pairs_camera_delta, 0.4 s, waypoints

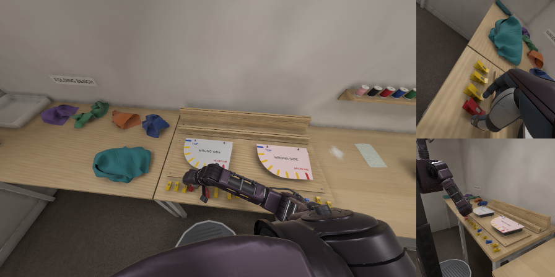R -76 216 638, 0 60 80, -94 -27 21, 20, tips 13 16 105, 13 63 105, 5 36 62, -8 34 56, -18 33 50. Base. Head -12 53. Camera 672, 0 -60 -80

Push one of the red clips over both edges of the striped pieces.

position x=+8 y=+15 z=+14 rotation rx=+0.5 ry=-0.3 rz=-0.4 grip=-1 thumb thumb_x=+0 thumb_y=+0 thumb_z=+0 middle middle_x=+0 middle_y=+0 middle_z=+0 ring ring_x=+0 ring_y=+0 ring_z=+0 little little_x=+0 little_y=+0 little_z=+0 | base forward=+0 left=+0 turn_left=+0.0 | head pan=+0.1 tilt=+0.0
